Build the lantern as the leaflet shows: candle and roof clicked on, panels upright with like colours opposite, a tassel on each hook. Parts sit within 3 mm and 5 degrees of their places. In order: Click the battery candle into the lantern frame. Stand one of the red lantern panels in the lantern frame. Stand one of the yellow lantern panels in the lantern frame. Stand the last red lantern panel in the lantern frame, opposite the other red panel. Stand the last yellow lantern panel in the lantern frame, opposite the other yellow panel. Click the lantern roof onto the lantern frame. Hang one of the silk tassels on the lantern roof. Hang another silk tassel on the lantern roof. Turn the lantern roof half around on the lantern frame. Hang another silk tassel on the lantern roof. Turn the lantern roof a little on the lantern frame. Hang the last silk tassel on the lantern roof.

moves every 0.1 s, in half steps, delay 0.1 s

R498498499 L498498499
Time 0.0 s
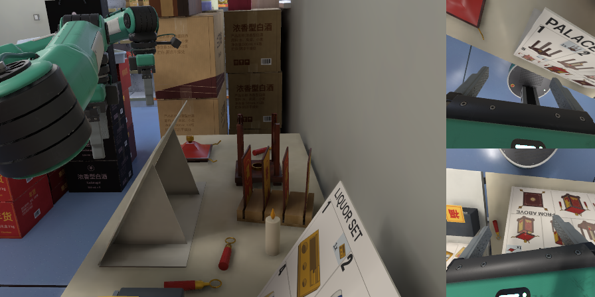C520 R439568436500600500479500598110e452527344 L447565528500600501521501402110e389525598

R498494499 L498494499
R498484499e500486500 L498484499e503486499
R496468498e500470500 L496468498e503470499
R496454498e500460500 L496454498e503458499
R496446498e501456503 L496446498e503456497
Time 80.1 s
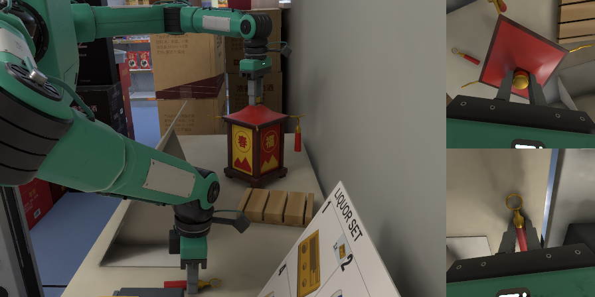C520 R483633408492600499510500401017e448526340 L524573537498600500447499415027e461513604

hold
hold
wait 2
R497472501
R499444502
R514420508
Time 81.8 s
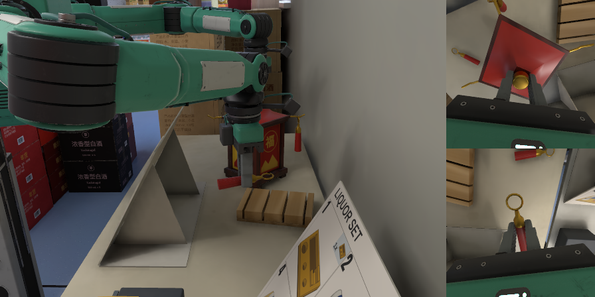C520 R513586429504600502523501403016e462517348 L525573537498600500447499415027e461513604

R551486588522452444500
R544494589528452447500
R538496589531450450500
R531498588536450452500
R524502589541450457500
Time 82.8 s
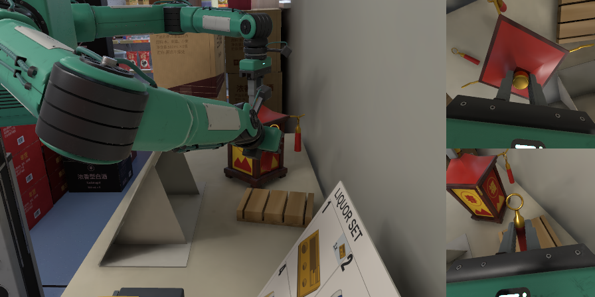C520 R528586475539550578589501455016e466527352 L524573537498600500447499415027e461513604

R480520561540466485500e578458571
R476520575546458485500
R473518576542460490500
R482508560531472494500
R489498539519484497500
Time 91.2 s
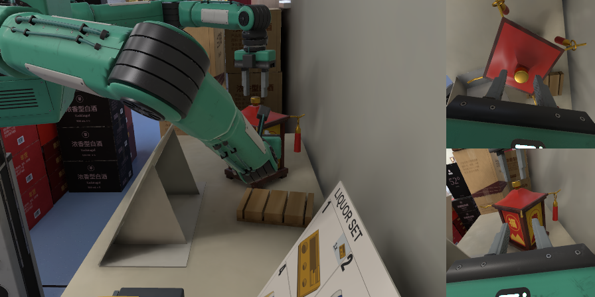C520 R520581489507505600600502493040e483520369 L524567537500600499585499447048e460509605

R497484501e502490505 L497486501e501494498
R497472501e504476506 L497472501e501480498
R497460501e504464506 L497458501e502466496
R497452501e503458503 L496450500e502458496
R499446502e501454503 L497448501e502458496
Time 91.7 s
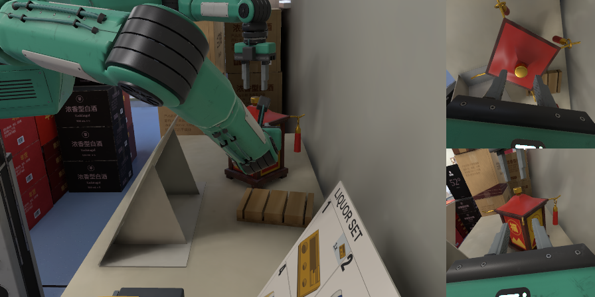C520 R520575489507505600600502493040e482516369 L525561537500600499585499447048e460504605

R497450501e503456503 L497452501e502460496
R497460501e504464506 L497462501e502466496
R497462501e504464506 L497462501e502466496
R497458501e504462506 L497458501e501462498
R497456501e504460506 L497456501e501460498
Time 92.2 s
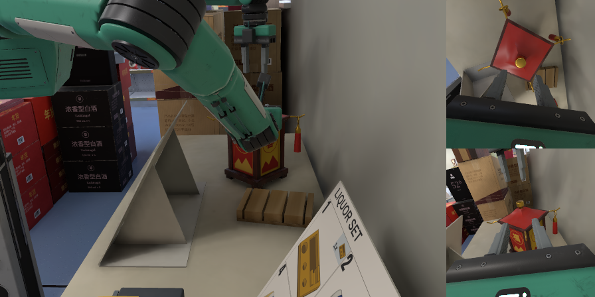C520 R521563489507505600600502493040e482504368 L525549537500600499585499447048e460493605

R497454501e504458506 L497454501e501458498
R497452501e504454506 L497452501e502456496
R495452502e504454506 L497452501e501456498
R497452503e504454506 L497452503e501456498
R497456501e504458506 L497456503e501458498
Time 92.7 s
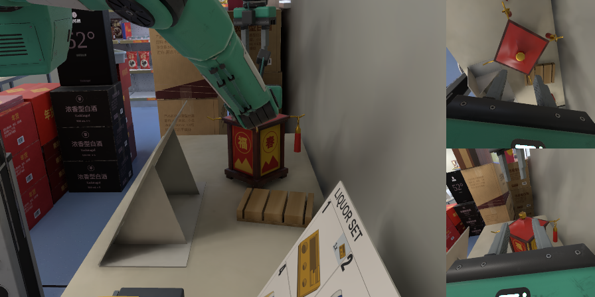C520 R520551489507505600600502493040e482492368 L525537537500600499585499447048e460481605

R497466501e505464509 L496468500e502464496
R497482501e505480509 L496482500e500482496
R497494501e506494507 Le503494499
hold
hold
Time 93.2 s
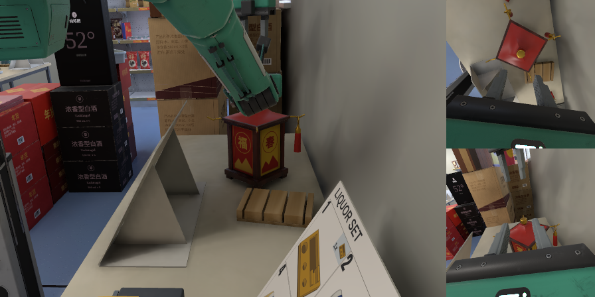C520 R520546489507505600600502493040e482485369 L524532537500600499585499447048e460474605

L497496501
hold
R492506488496510500500
R486524461488528501500
R482532446486538503500
R484526447486534503500
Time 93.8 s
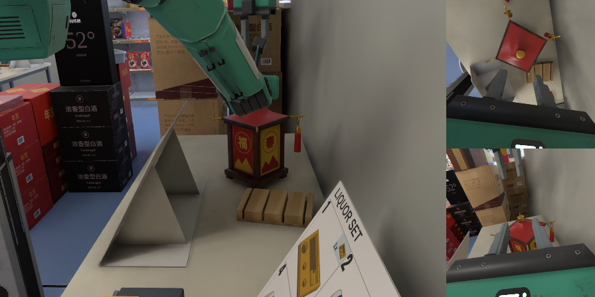C520 R520548486516509598599502484040e478487363 L525532537500600499585499447048e460473605

R490518458488528503500
R494516464489528504500
R493518466489526504500
R492516464489526504500e460522476
R494512463489528506500e480496485
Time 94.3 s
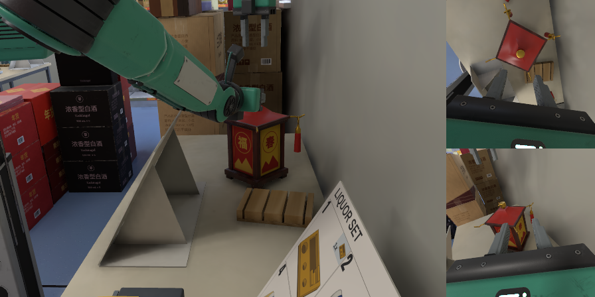C520 R518554474542521588590502457040e462498350 L524532537500600499585499447048e460474605

R499512462489530506500
R502512461489530506500
R501514459490530507500
R505514448489538510500
R513514425484554517500
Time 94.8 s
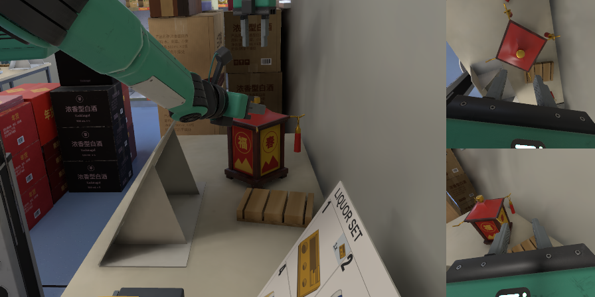C520 R518558463562531572575502434040e458494347 L524532537500600499585499447048e460473605

R522516409481566522500
R526520406484572528500e524482515
R531528415487572529500
R533540425492572529500
R533552436495572531500
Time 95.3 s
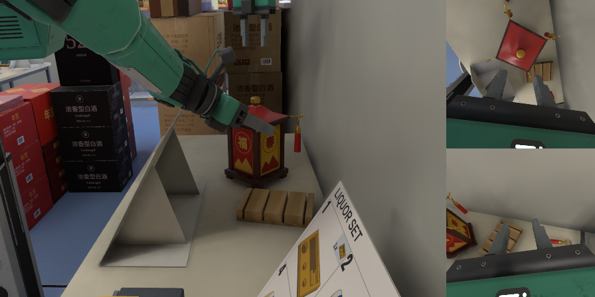C520 R524564441580554524528502404040e461489348 L524531537500600499585499447048e460473605

R530560446500572530500
R529564454502572529500
R525568458507572529500e552528560
R522572466512572527500e546530559
R523572473516572524500
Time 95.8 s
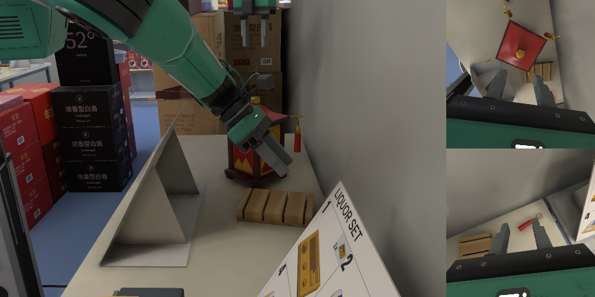C520 R532581426561576477464501407040e474495360 L525532537500600499585499447048e460473605

R522578475518572523500
R522582479521570522500
R523584482523570517500
R524588484527568514500
R523584488524560510500
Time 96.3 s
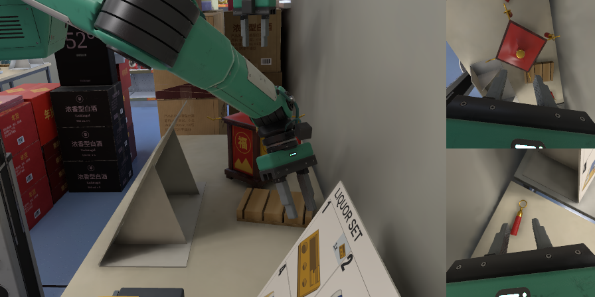C520 R539603420522591464414500449040e480506373 L525532537500600499585499447048e460473605

R521568492519548506500
R515546496514532502500
R507526499509518500500
R502510501503508499500
R499500502501502498500
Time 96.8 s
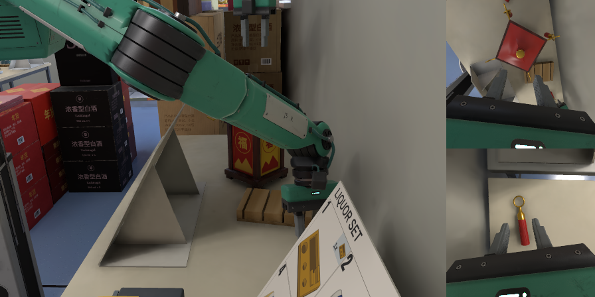C520 R544620418503597474401499485040e480517381 L525532537500600499585499447048e460473605

hold
R498496499
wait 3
R499496502
hold
hold
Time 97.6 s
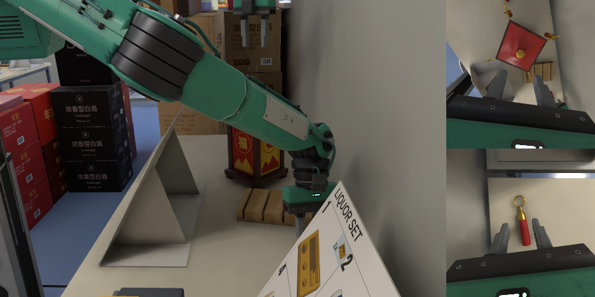C520 R545620418504597474401500486040e480517381 L524532537500600499585499447048e460473605

hold
R495516502e508508517
R494536504
R494546504
R497544503
R497534503
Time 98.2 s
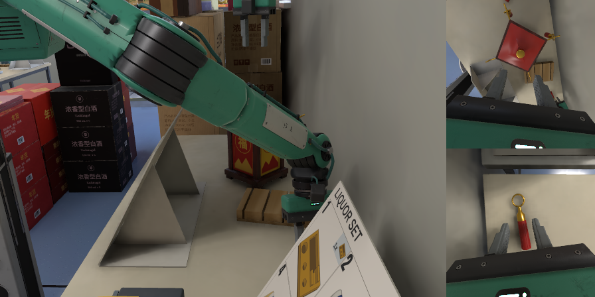C520 R544627418504597474401500486040e481520384 L524532537500600499585499447048e460473605

R497520501
R496508500
hold
hold
hold
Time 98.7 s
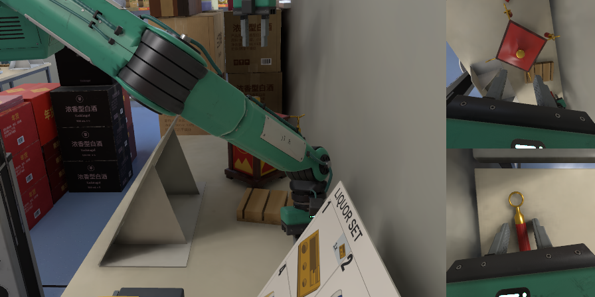C520 R544633418504597474401500486040e481523387 L524532537500600499585499447048e460473605

R497498501500500500460
hold
hold
hold
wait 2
R497470501498498499500
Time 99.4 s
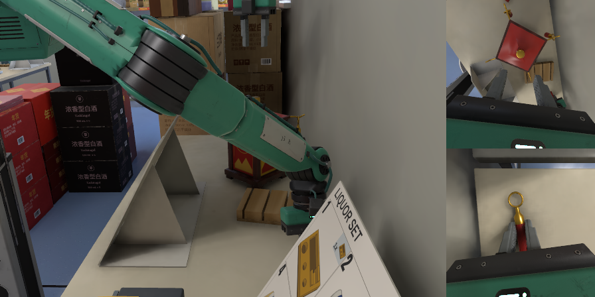C520 R544633418503597475401500486016e481523387 L524532537500600499585499447048e460473605

R499440502496492498500
R501410498486472496500
R501394498472450494500e515436471
R504386502465436489500e513432471
R507388505465432485500e508436471
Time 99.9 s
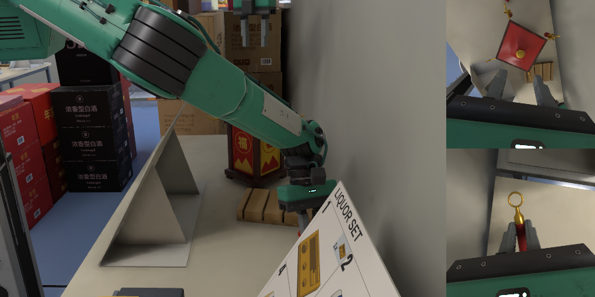C520 R544616418513593466406501467016e482514380 L524532537500600499585499447048e460473605

R507396510468432479500
R506400516470432474500
R501410529475430472500
R496418544479430469500
R491430561482430466500
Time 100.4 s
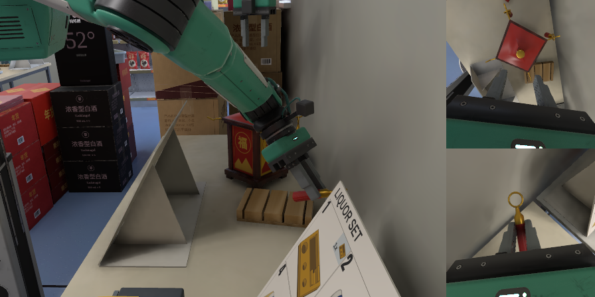C520 R546589421554576464444500417016e480499369 L524532537500600499585499447048e460473605

R486444577487430464500e490486483
R481458588493430462500e490496487
R477470593497430462500e488508488
R472480595502430461500e487516490
R469488596508428462500e489522495
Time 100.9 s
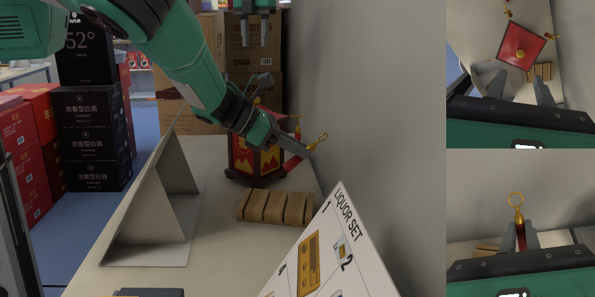C520 R543575441587549503504500400016e477496364 L524532537500600499585499447048e460473605

R466492598513428464500
R463498600517428466500
R462504597521430468500e503540519
R459514593522432470500e518538538
R460530587524432475500e533540560
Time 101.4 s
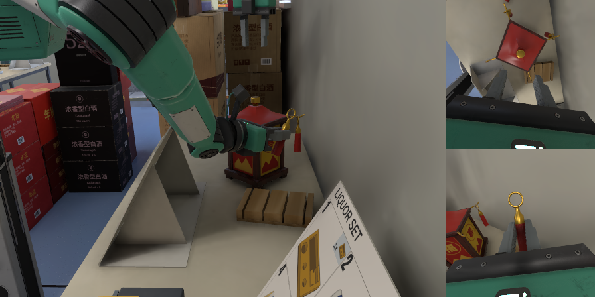C520 R534573466577515562562501422016e474503364 L524532537500600499585499447048e460473605

R461544579529432480500e545546587
R466558568531434485500e543564606
R473566556530438487500e528584617
R478560551526446490500
R480540555522454494500
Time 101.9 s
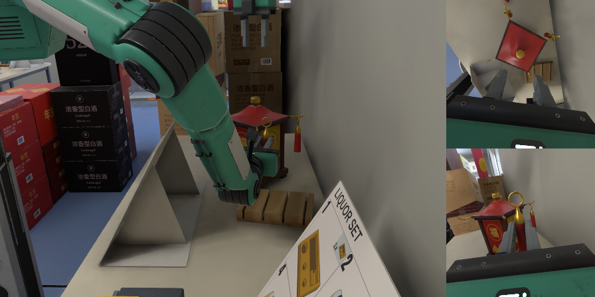C520 R526586485529483594595501470016e483518386 L525532537500600499585499447048e460474605

R487516549514468497500
R492502534509482500500
R495498515
hold
R498498499500500500500
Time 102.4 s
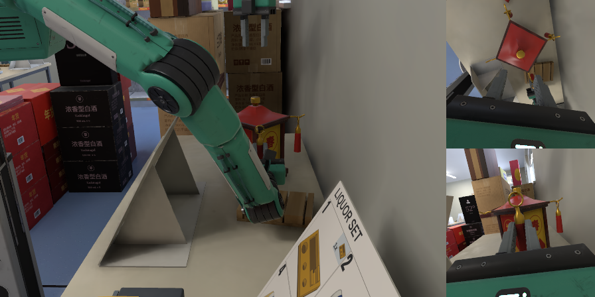C520 R523592495504470595600500496016e484529406 L524532537500600499585499447048e460473605

hold
hold
hold
R492500508503500499500
R488504517
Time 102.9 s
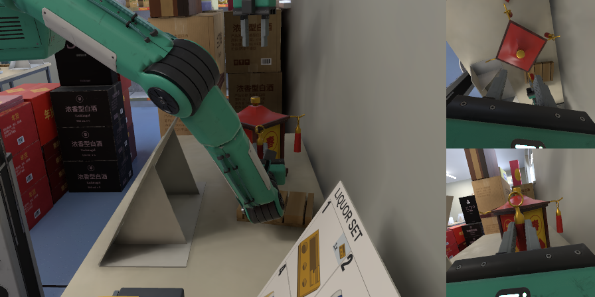C520 R523592495504470595600501496016e484529406 L524532537500600499585499447048e460474605

R490508524503500499500
R495508526
R497510527
R498510525
R497510521
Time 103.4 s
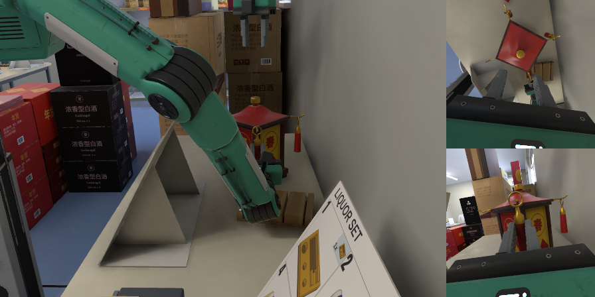C520 R521594501504469595600500496016e483533411 L524532537500600499585499447048e460473605

R498510519
R498512514
R498510510
hold
hold
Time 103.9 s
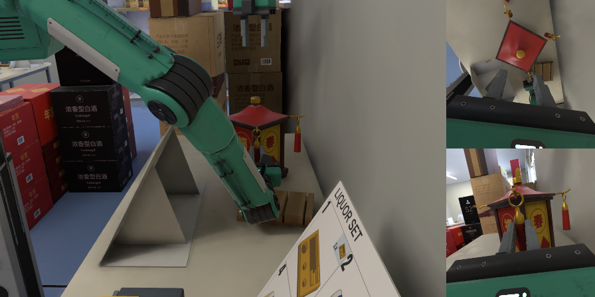C520 R522598505504469595600500496016e481537417 L524532537500600499585499447048e460473605

hold
hold
hold
R496498498
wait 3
R497498501500500500524
hold
